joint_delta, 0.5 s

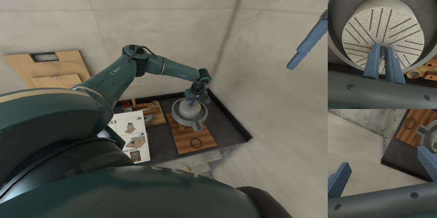R joints 141 19 -109 83 -43 97 -122, 411 -67 572, 0 0 -100, 0 100 0, 110. L joints 92 31 -113 74 -95 71 -83, 581 238 201, 13 17 -98, -79 61 0, 10. Torso joints 484. Base. Head 39 45. Camera 92 51 654, 55 45 -71, 63 -77 0

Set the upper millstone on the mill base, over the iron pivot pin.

L498500502496505501495522 B500500500
